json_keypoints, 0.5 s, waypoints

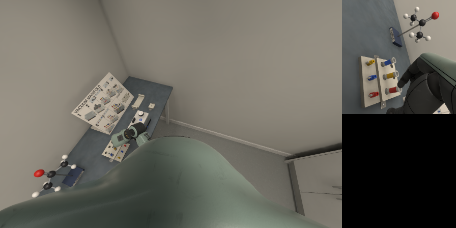R 320 366 963, 30 26 -92, -51 86 8, 31, tips 19 21 148, 20 91 150, 8 52 89, -13 49 79. Base. Camera 98 6 1749, 52 5 -86, 9 -100 0
{"arm": {"points": [284.6, 334.9, 1073.2, 333.5, 344.1, 961.1, 307.5, 387.9, 965.0], "thumb": [18.8, 21.1, 148.2], "index": [19.9, 90.7, 149.9], "middle": [8.3, 52.0, 89.3], "ring": [-13.4, 48.9, 79.1]}, "base": [0.0, 0.0, 0.000]}

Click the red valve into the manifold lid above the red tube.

{"arm": {"points": [280.2, 327.5, 1033.6, 326.6, 352.9, 922.9, 289.7, 387.9, 927.3], "thumb": [19.4, 22.6, 148.2], "index": [19.9, 89.2, 149.9], "middle": [8.3, 52.0, 89.5], "ring": [-13.3, 48.8, 78.9]}, "base": [-0.1, 0.0, 0.000]}
